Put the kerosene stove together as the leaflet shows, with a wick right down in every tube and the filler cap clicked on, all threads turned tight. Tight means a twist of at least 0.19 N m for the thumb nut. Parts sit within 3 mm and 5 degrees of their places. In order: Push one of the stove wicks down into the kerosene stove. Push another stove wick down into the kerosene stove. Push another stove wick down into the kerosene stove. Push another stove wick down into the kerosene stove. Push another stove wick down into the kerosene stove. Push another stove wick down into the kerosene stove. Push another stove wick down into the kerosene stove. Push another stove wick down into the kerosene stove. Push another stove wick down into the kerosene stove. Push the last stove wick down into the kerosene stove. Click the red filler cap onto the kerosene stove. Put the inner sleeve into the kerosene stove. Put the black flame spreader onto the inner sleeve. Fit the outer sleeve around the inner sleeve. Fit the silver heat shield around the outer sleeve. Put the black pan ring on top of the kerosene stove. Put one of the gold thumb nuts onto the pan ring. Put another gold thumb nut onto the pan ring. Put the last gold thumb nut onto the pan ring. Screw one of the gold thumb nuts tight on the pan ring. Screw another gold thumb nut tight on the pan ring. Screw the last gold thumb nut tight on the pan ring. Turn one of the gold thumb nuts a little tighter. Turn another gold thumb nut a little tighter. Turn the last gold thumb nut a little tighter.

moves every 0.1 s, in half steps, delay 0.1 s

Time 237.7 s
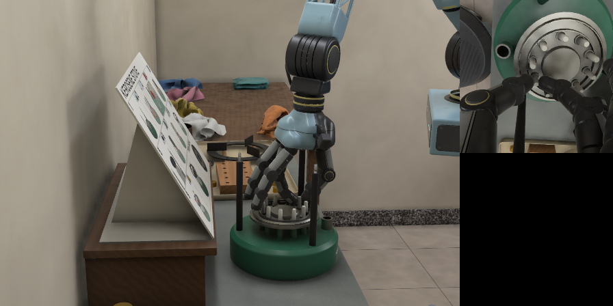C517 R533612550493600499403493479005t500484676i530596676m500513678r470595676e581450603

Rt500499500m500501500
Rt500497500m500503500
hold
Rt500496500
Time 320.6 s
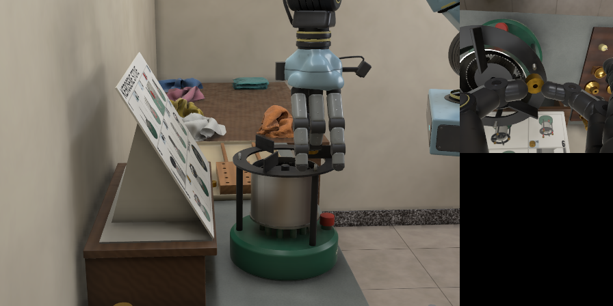C517 R534580524500600495504495400016t500477658i530596676m500516661r470595676e576451617

hold
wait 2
R505506504493500502500
R510514503488500503500
R513516503485500503500
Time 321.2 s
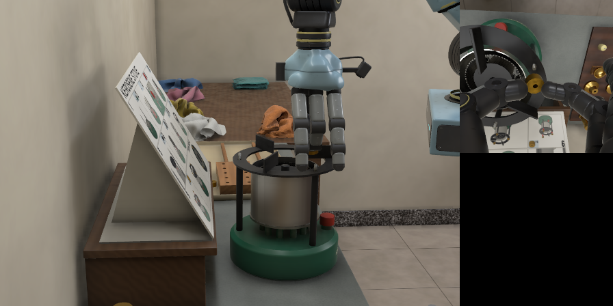C517 R535580525500600493504493400016t500477658i530596676m500516661r470595676e576451618

R512518501485500503500
R507518500489500501500
R502514501i500499500m500493496
R500512500
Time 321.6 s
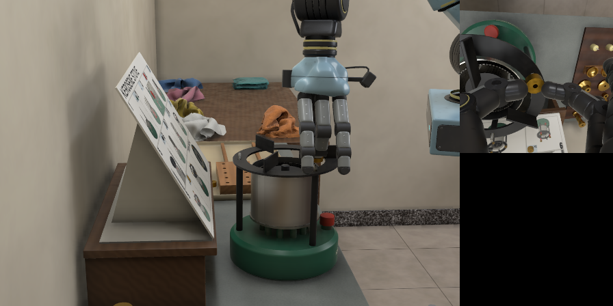C517 R537584525498599484504484401016t500477658i530596676m500516661r470595676e578450622

R500512500
R502510501
R502512501
hold
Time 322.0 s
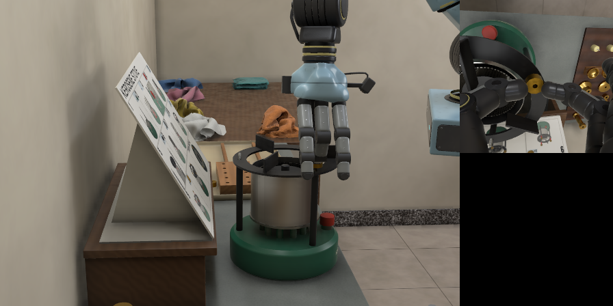C517 R537587525498599483504483402016t500477658i530595676m500516660r470595676e576451621

hold
Rt500503499m500494497
Rt500501500m500498499
Rt500499500m500501500
hold
Rt500498500m500501500
Rt500498500m500502500
Rt500496500m500504500
Rt500494500i500510495m500509500r500510495
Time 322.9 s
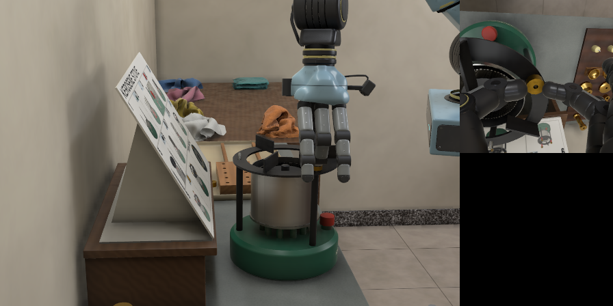C517 R537588525498599483504483402019t500476658i530595676m500518660r470595676e576451621

Rt500493500i500519490m500509500r500517491
Rt500495500i500520488r500520488
Rt500498500i500515490r500516489
Ri500510492r500513490
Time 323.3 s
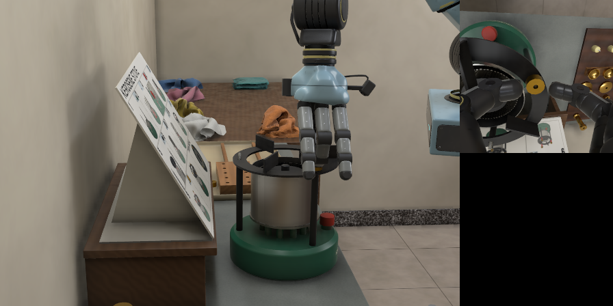C517 R537588525498599483504483402034t500470658i530611668m500527660r470610669e576451621

Ri500509492r500509492
Rr500506495
R499494502i500504496
R500468503
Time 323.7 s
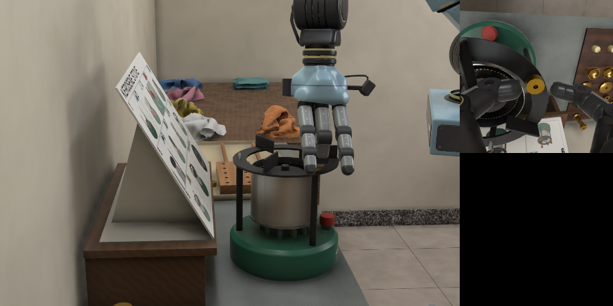C517 R537588525498599483504483402035t500470658i530622659m500528660r470623658e576451621

R501440511500498500500
R506434545502492501500i500501500e565460527
R509448583503484500500e594446522
R515470612504480498500e606446513
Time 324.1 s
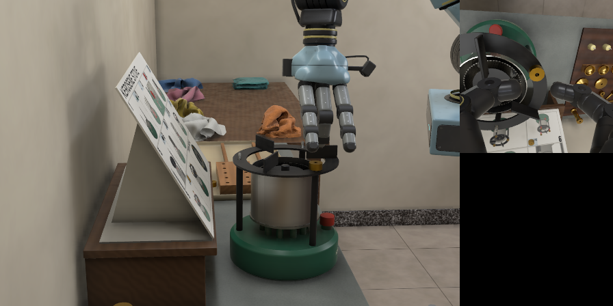C517 R537578529498599483507484402035t500470658i530625657m500528660r470624657e584446625

R515488628504476498500e605454505
R515502635504476498500e596462496
R514508637506476499500e582472492
R509518636507476498500e555484504
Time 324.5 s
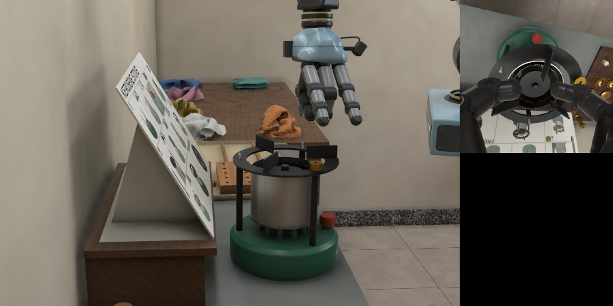C517 R540574554501599485523485404035t500470658i530625657m500528660r470624657e606435627

R503528634507478498500e525494519
R496544630506480499500
R492556625506480499500
R487570619506482499500
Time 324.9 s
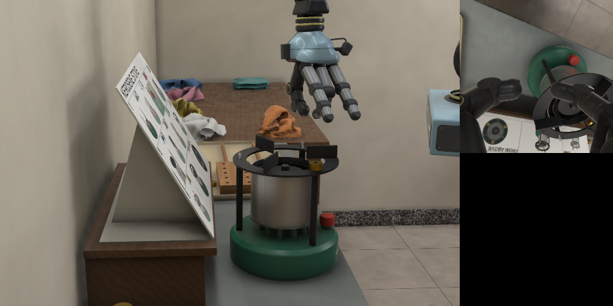C517 R540580582503599489539488409035t500470658i530625657m500528660r470624657e613433631

R480580611504484501500
R478588604504484501500
R476592600504486501500
R474592599504488501500
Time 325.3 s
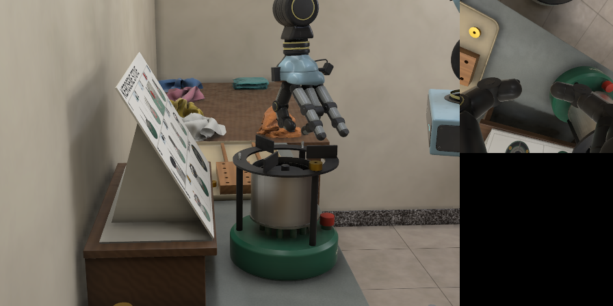C517 R536596606504600491550490414035t500470658i530625657m500528660r470624657e601438642

R474592599504486501500
R476592597505486504500
R476592597505486504500
R483584575503490502500
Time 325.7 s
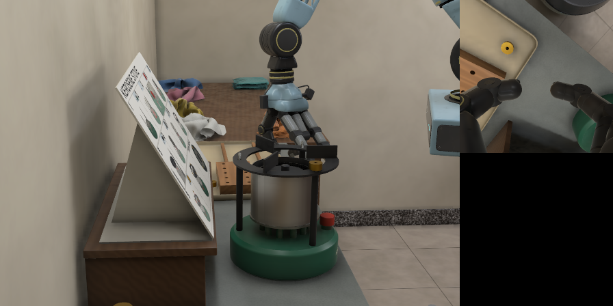C517 R530615627505600493559492420035t500470658i530625657m500528660r470624657e585449654

R489574547503494502500
R495546524
R500518507
hold
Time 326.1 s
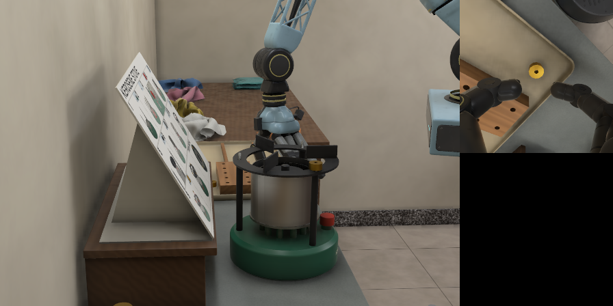C517 R527630638504600494563493423035t500470658i530625657m500528660r470624657e574459661

hold
hold
hold
R501524498500496500500
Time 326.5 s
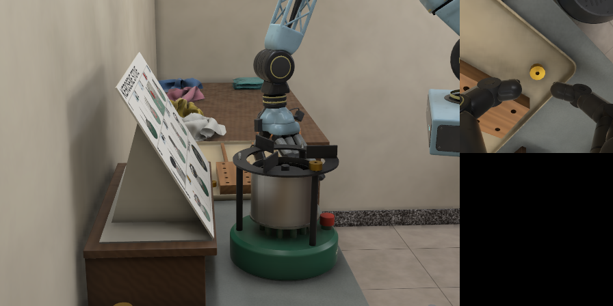C517 R527631638504600495563494423035t500470658i530625657m500528660r470624657e574459660

R502544497498494499500
R502550497
R503540500500498500500t500502500m500498500
R503522500t500505500m500495500
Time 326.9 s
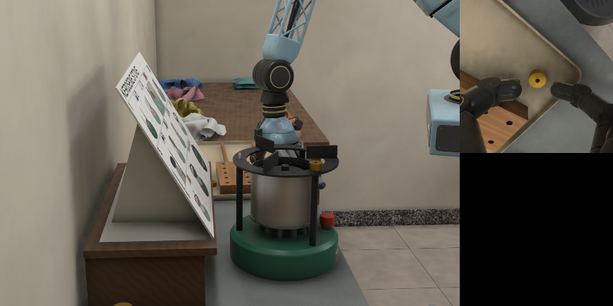C517 R527638638505600495565493424035t500470658i530625657m500528660r470624657e568464661

Rm500495500
Rt500504500m500495500
Rt500503500m500495500
Rt500503500m500495500
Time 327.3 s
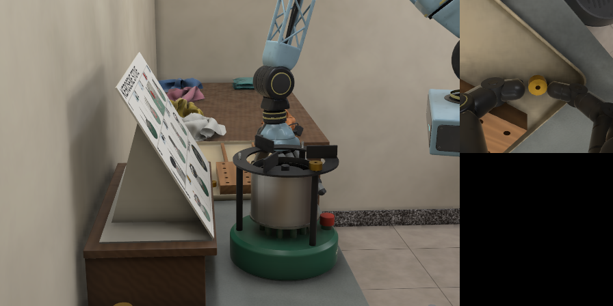C517 R528641638504600495566493425026t500474658i530625657m500523660r470624657e566465660

Rt500503500m500495500
Rt500504500m500494500
Rt500500499m500498498
Rt500501498i500497502m500496497r500496503
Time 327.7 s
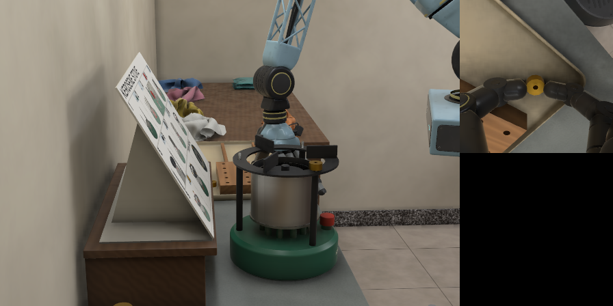C517 R528641638504600495566493425019t500476658i530625657m500519661r470624657e566465660

Rt500502498i500492506m500494496r500493506
R500496500i500492506m500496498r500492506
R500490500t500503499i500492506m500496499r500492506
R500486500i500492506r500492506
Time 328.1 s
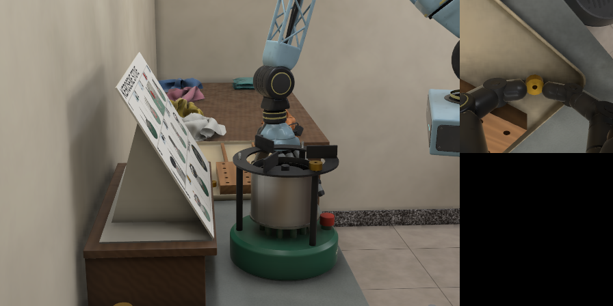C517 R528640638504600495566493425018t500476657i530618662m500517659r470618662e566465660

R498478499t500503499i500492505m500496499r500492505
R497456488500504500500t500504499i500492505m500495499r500492505
R494430472500508500500i500492505m500495498r500492505
R485408451500514500500i500492505r500492505
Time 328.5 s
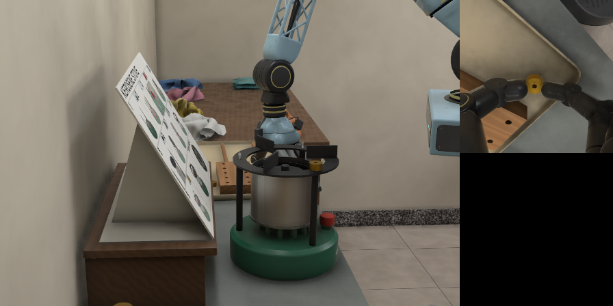C517 R527635637504600495565493424016t500477658i530608669m500516660r470608669e570461660

R478396433500518500500t500504498i500492505m500494497r500492505e556442450
R476392423500520500500i500492504r500492504e557446443
R475392421500520500500
R476394423498522499500
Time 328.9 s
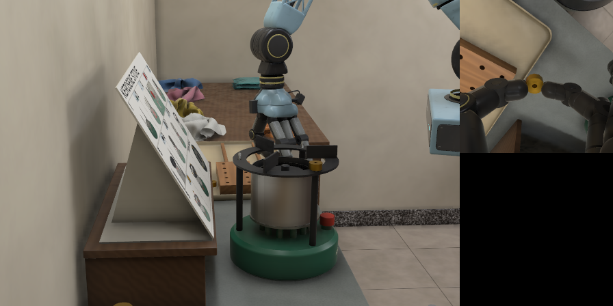C517 R524613624503600495555494417016t500477658i530599674m500517660r470599675e583449651

R476392423498522499500i500498501r500498501
R475394421498522499500
R475396418500522497500
R471406410500522497500
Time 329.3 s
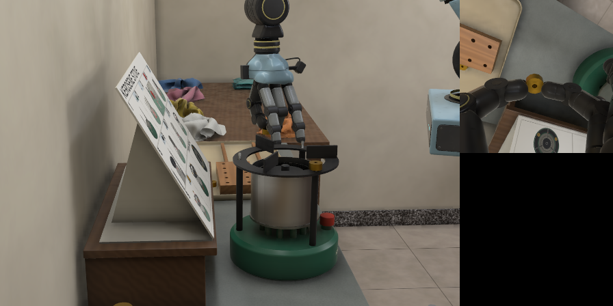C517 R519590607502600494541494409016t500477658i530596676m500516660r470596676e595441641

R468420400498524499500
R465442388500526500500
R463462378500528500500
R459488373500526500500
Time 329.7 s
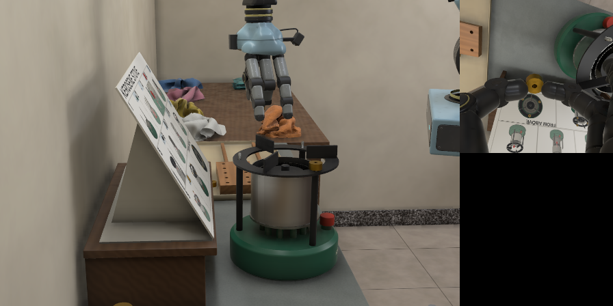C517 R513573586502600494524494403016t500477658i530595676m500516660r470595676e597439632

R461508374499526502500
R463520374499526502500
R465524378499524502500
R471532402499518502500
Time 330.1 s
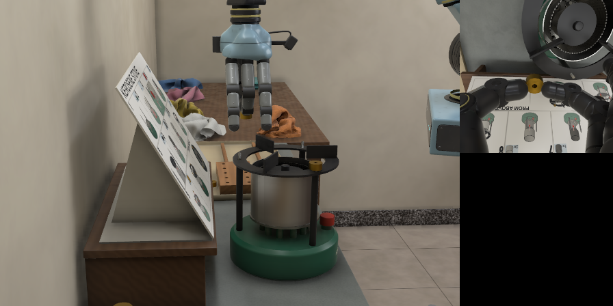C517 R505573559501600494504494400016t500477658i530595676m500516660r470595676e585445621

R480536434499514502500
R490524470
R496510492
hold
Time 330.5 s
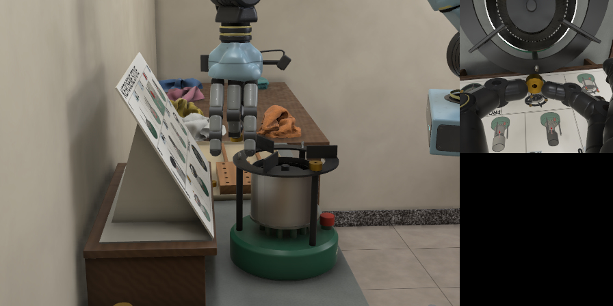C517 R501579543500600495493495400016t500477658i530595676m500516660r470595676e576451612

hold
R507510498
R514518495
R511522496
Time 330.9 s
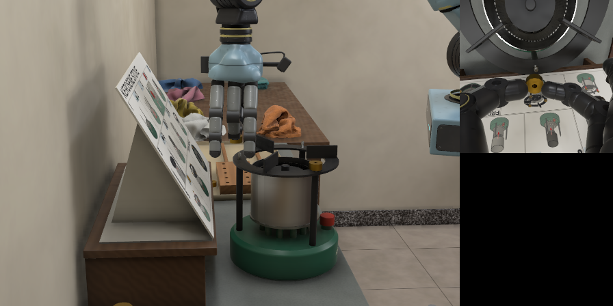C517 R501580543500600494493494400016t500477658i530595676m500516660r470595676e576451612

R506520499
R502518501
R502514501
R500512500
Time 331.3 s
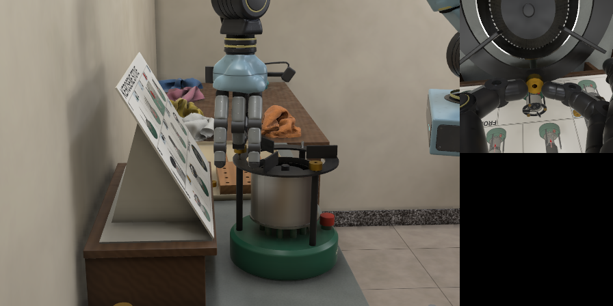C517 R503585542500600494493494400016t500477658i530595676m500516660r470595676e575452611

R500512500
hold
hold
hold
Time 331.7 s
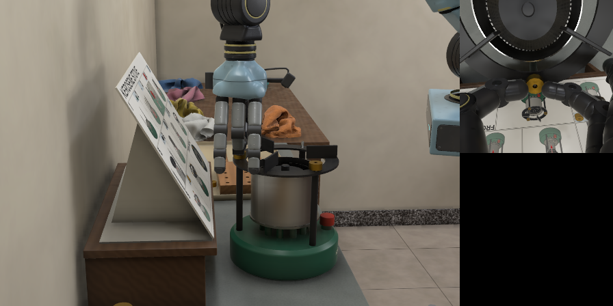C517 R503587542500600494493494400016t500478657i530595676m500517660r470595676e574453610

R502500501t500503499m500495498
Rt500501500m500498500
Rt500499500m500501500
hold
Rt500498500m500501500
Rt500498500m500502500
Rt500496500m500504500
Rt500493500i500510495m500508500r500510495
Rt500493500i500517491m500509500r500517491
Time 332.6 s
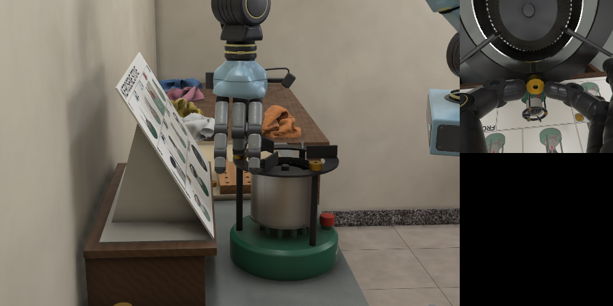C517 R503587542500600494493494400022t500475658i530595676m500520660r470595676e574453610

Ri500517490r500522486
Rt500498501i500516489
Ri500513490r500512491
Ri500511492r500508493
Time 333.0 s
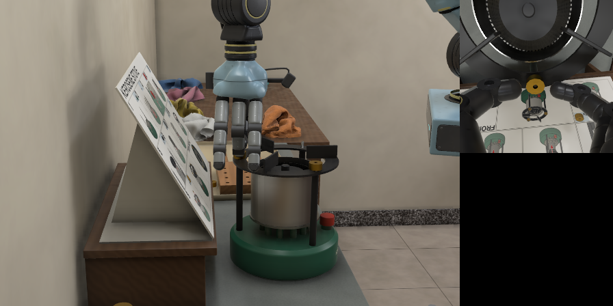C517 R503587542500600494493494400035t500469658i530616664m500528660r470617663e574453610

hold
R500496503i500503497r500502498
R500470507r500503497
R499446522i500502498r500503497
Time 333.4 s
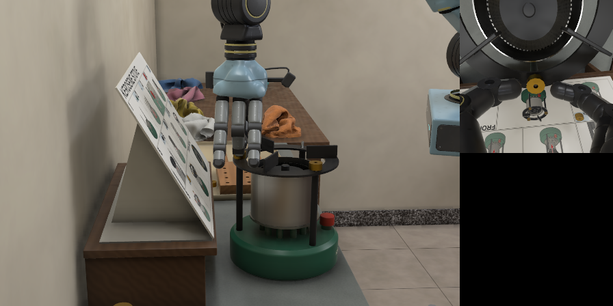C517 R503586543500600494493494400035t500469658i530622659m500528660r470620661e574453610

R499456567500496500500i500505496r500505496
R499484613500494500500r500503497
R498498637498494499500i500502498
R498498637501494498500r500505496
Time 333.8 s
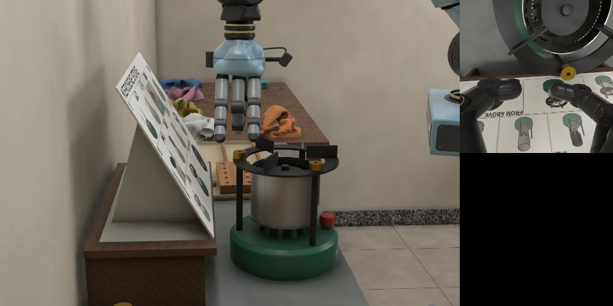C517 R502579559499600494496494400035t500469658i530625657m500528661r470620661e581448618

R499500636501494498500r500503497
R499502636501494498500
R498500637501494498500r500505496
R496500636503494500500r500505496
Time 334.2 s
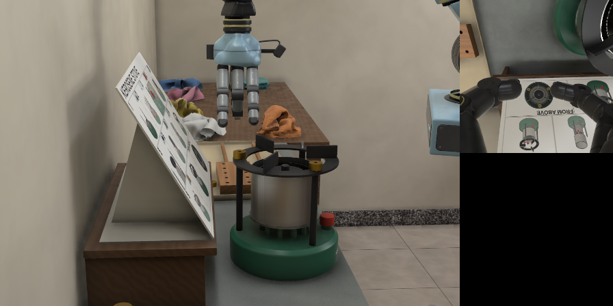C517 R502579589500600493501493400035t500469658i530625657m500528661r470619662e587444631

R495506635503494500500
R490510634r500503497
R480524631501496498500
R468540624501496498500
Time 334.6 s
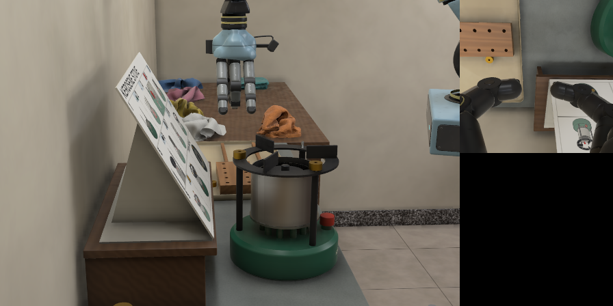C517 R500581618500600494505494400035t500469658i530625657m500528661r470624658e590443642

R456560613502496501500r500501499
R450572601
R452582582502498501500
R461590564
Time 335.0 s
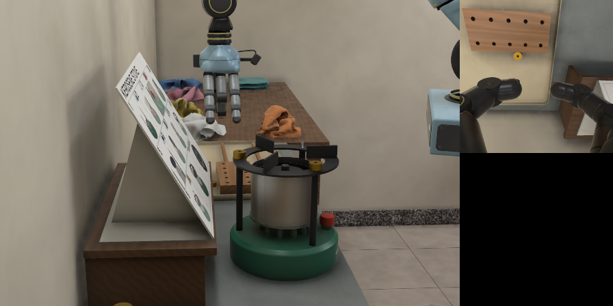C517 R490594641501600494508494400035t500469658i530625657m500528660r470624657e581451654

R475592539
R487590517
R495590504
R498590499
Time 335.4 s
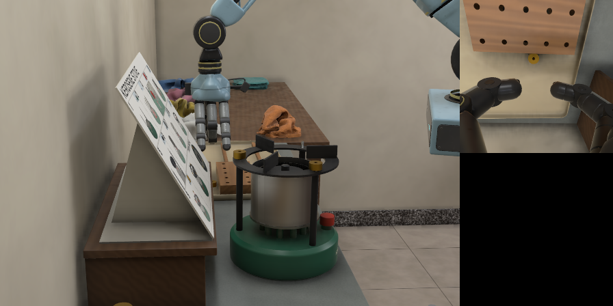C517 R485614649501600494508494400035t500469658i530625657m500528660r470624657e568463661

R500584497
R501572496
R501542496
R500514500
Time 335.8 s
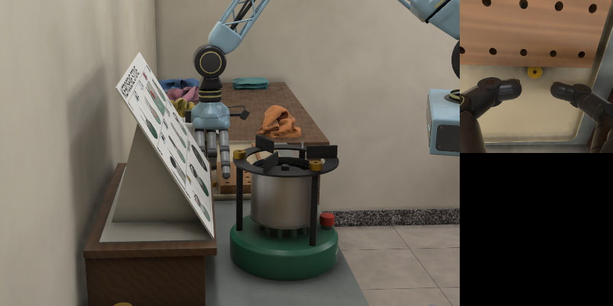C517 R485631648501600495508495400035t500469658i530625657m500528660r470624657e559474663

hold
hold
hold
hold
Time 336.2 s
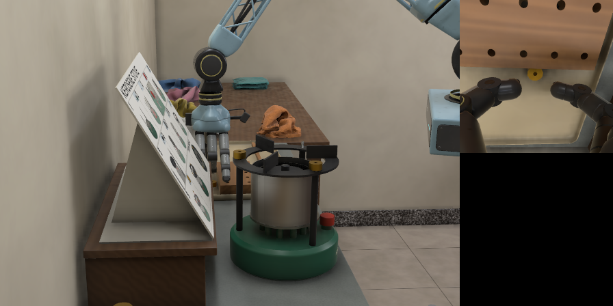C517 R485631649500600495508495400035t500469658i530625657m500528660r470624657e559474663

R501500498
hold
hold
R500498500
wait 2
R498522499
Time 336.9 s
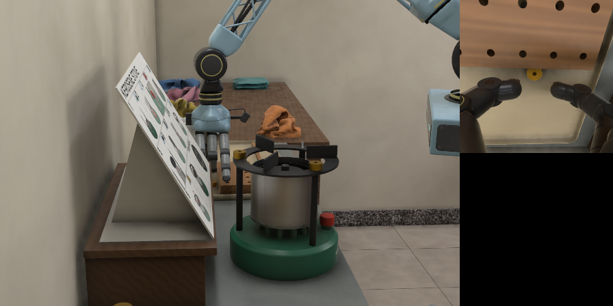C517 R485631648500600495508495400035t500469658i530625657m500528660r470624657e559473662

R500544497
R500550497
R498538499t500502500m500498500
R500520500t500505500m500494500
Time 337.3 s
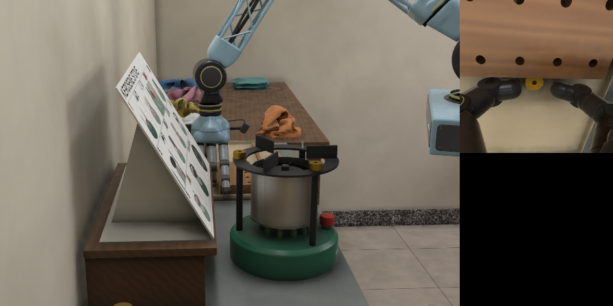C517 R485639648501600495508495400035t500469658i530625657m500528660r470624657e555478663

hold
R502500501t500504500m500494500
Rt500503500m500494500
Rt500503499m500494499
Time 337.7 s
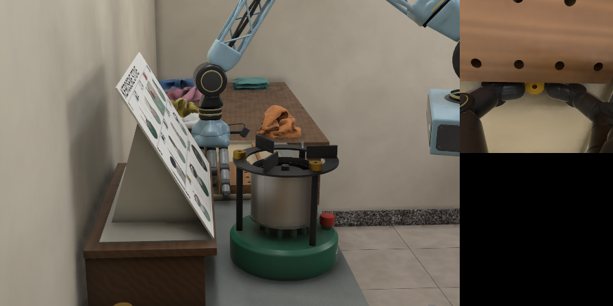C517 R485641648500600495508495400024t500474659i530625657m500522660r470624657e553480663

Rt500503499m500494499
Rt500500499m500498499
Rt500501498i500494505m500496497r500494505
Rt500502498i500493506m500495497r500493506
Rt500504498i500493506m500494497r500492506
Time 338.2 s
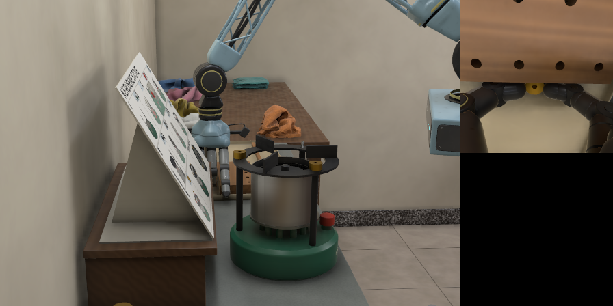C517 R485641648500600495508495400020t500475658i530622659m500518660r470622659e553480663

R500494500i500492506m500495499r500492506
R500490500i500492506r500492506
R500484500t500504499i500492506r500492505
R500478500i500492505r500492505
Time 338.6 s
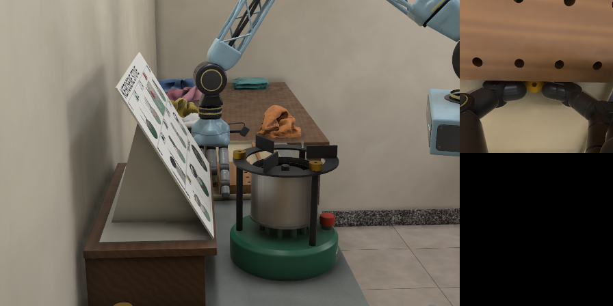C517 R485640648500600495508495400018t500476657i530614666m500517660r470614665e554479663

R502452501t500503499r500492505
R500424500i500497502m500497499r500494504
R500394497i500499500r500499501
R502378494i500501499r500503498
